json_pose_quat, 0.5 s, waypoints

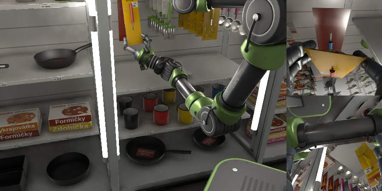R 264 -216 1059, 0 0 -100, 100 0 0, 126, tips 0 -75 146, 12 74 147, -12 74 147. L 672 -135 792, 76 -49 43, 53 85 1, 63, tips 0 39 145, 12 -37 146, -12 -44 147. Camera 49 882 1108, 44 -78 -45, -87 -49 -1
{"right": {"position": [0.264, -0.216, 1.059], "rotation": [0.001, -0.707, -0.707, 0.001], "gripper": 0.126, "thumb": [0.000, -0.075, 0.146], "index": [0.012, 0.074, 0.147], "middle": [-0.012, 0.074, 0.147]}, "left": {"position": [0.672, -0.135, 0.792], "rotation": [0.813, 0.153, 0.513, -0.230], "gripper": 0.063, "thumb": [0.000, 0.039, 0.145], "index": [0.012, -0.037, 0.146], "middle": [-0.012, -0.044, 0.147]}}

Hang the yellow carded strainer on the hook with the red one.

{"right": {"position": [0.264, -0.215, 1.059]}, "left": {"position": [0.719, -0.166, 0.786], "rotation": [0.812, 0.197, 0.426, -0.345], "gripper": 0.048, "thumb": [0.000, 0.019, 0.141], "index": [0.012, -0.017, 0.142], "middle": [-0.012, -0.022, 0.144]}}
